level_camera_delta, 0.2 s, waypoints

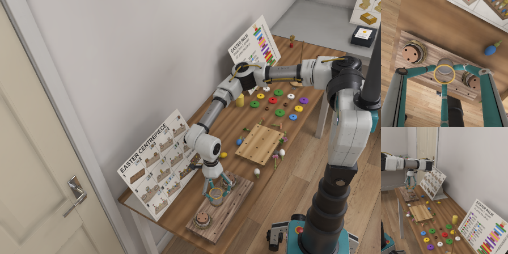R -21 1305 894, 4 100 -6, 64 2 77, 51, tips 0 -31 199, 28 16 200, -27 16 199. Base. Camera 1388, -7 70 71, 100 10 0

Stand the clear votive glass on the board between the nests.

R499501500500500500485t500509498i488493497m512493497 B500500500
